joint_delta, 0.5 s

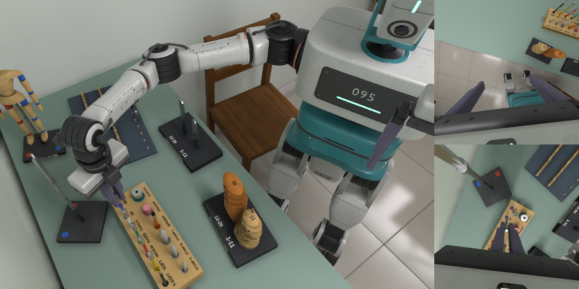R joints 85 50 -71 63 -100 102 106, 555 -423 150, -1 0 -100, -100 7 1, 11. L joints 152 29 -111 93 143 -100 59, 349 128 417, 0 0 -100, 0 -100 0, 128. Torso joints 358. Base. Camera 761 -12 884, -52 -31 -80, -51 86 0

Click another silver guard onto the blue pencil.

R489502499503499489501510 B500500500
